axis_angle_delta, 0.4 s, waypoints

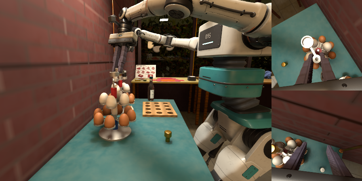R 612 -360 313, 50 2 -87, 5 -100 1, 59. L 569 55 298, 17 30 -94, 87 -49 0, 21. Base. Camera 483 698 339, 1 -98 -21, -100 0 -1

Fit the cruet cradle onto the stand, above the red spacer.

right position: 0.0 0.0 0.0
left position: 0.8 0.9 -0.1; rotation: 0.82 0.30 -0.48 0.2; gripper: 0.0
base: 0.0 0.0 0.0
